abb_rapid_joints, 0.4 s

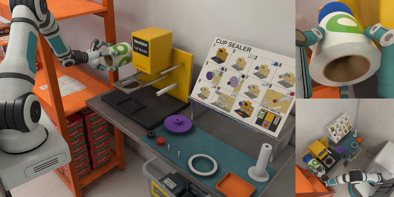R joints -53 39 104 -114 55 -52, 616 436 1051, 96 5 -26, -23 -32 -92, 117, tips 0 -66 147, 62 -20 147, 40 54 147, -39 54 147, -61 -20 147. Torso joints 704. Base. Camera 6 -747 1619, 50 68 -53, 81 -59 0
MoveAbsJ [-53.4,39.0,104.5,-114.3,55.0,-51.9], vmax, fine, tool0;
g_MoveTo 117.1;
Set_thumb [0.0,-66.3,146.9];
Set_index [61.8,-20.2,146.7];
Set_middle [39.7,54.0,146.6];
Set_ring [-39.2,53.6,146.8];
Set_little [-60.9,-20.1,147.0];
Set_torso [704.2];
Set_base [0.0,0.0,0.0];

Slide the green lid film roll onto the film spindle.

MoveAbsJ [-52.7,39.8,103.1,-115.1,55.0,-51.9], vmax, fine, tool0;
g_MoveTo 102.5;
Set_thumb [0.0,-37.8,143.7];
Set_index [19.2,-5.7,137.5];
Set_middle [13.3,17.7,138.3];
Set_ring [-8.3,21.5,138.8];
Set_little [-20.0,-12.0,139.0];
Set_base [0.2,0.1,0.0];
